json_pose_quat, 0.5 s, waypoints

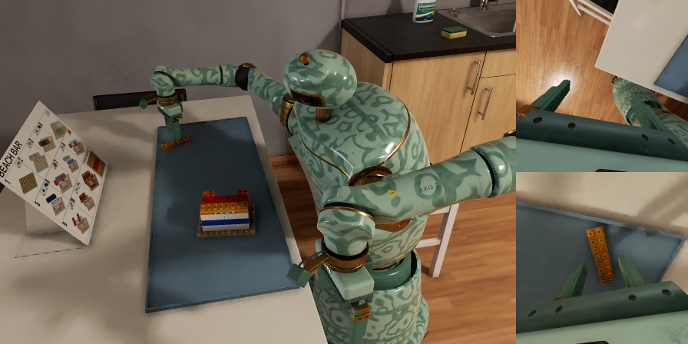R 521 -562 56, -1 1 -100, 28 -96 -1, 57. L 352 433 194, 0 0 -100, 0 -100 0, 110. Base. Camera 590 838 792, -22 -80 -56, -95 29 -5
{"right": {"position": [0.521, -0.562, 0.056], "rotation": [0.004, -0.990, -0.142, 0.002], "gripper": 0.057}, "left": {"position": [0.352, 0.433, 0.194], "rotation": [0.000, 1.000, 0.000, 0.000], "gripper": 0.110}, "base": [0.000, 0.000, 0.000]}

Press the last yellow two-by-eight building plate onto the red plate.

{"right": {"position": [0.515, -0.563, 0.030], "rotation": [0.003, -0.990, -0.142, 0.002], "gripper": 0.054}}
